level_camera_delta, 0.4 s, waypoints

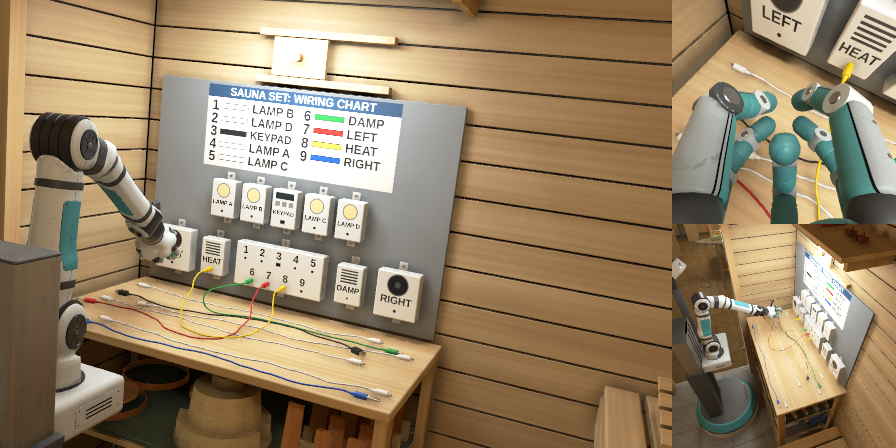R -433 456 1823, 0 53 85, 71 60 -38, 25, tips 0 -24 147, 24 -8 147, 10 13 147, 13 -17 93, -15 -5 146. Base. Camera 609, 2 17 98, 99 -11 0

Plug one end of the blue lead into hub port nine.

R436529414493445490501t500499501i500500500m500500500r500500500l500500500
